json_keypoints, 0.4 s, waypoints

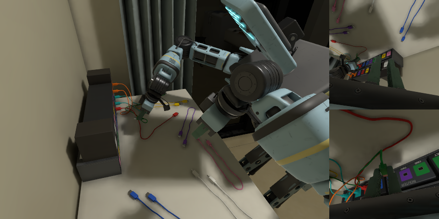R 601 -276 863, 46 -20 -86, 39 92 0, 15. L 488 158 1093, 30 -41 -86, 80 60 -1, 14. Base. Camera 668 521 1433, -19 -81 -56, -97 25 -2
{"right": {"points": [545.5, -251.7, 966.8, 594.4, -291.8, 863.3, 608.0, -259.9, 863.2]}, "left": {"points": [452.3, 207.4, 1196.1, 501.7, 168.7, 1092.5, 474.1, 148.1, 1092.6]}, "base": [0.0, 0.0, 0.000]}

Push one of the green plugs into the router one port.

{"right": {"points": [583.2, -213.7, 942.9, 643.4, -228.3, 839.3, 643.8, -201.6, 839.2]}, "left": {"points": [452.5, 207.7, 1195.5, 501.7, 169.0, 1091.7, 474.0, 148.5, 1091.9]}, "base": [0.2, 0.0, 0.001]}
